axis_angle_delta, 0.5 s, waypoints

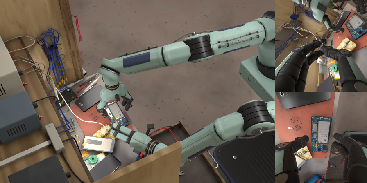R 748 -379 49, 0 0 -100, -100 0 0, 78, tips 0 -51 177, 15 49 178, -15 50 178. L 820 -227 151, 46 -88 -15, -46 -8 -89, 0, tips 0 8 174, 15 -8 178, -15 0 175. Camera 1133 664 1650, -26 -54 -80, -88 47 -3

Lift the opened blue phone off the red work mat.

right position: 0.3 -0.1 -2.7; rotation: -0.34 -0.85 -0.41 0.1; gripper: 7.8; thumb: 0.0 0.0 0.0; index: 0.0 0.0 0.0; middle: 0.0 0.0 0.0
left position: 0.0 0.0 0.0; thumb: 0.0 -2.5 -1.4; index: 0.0 2.9 -1.7; middle: 0.0 1.7 -1.0
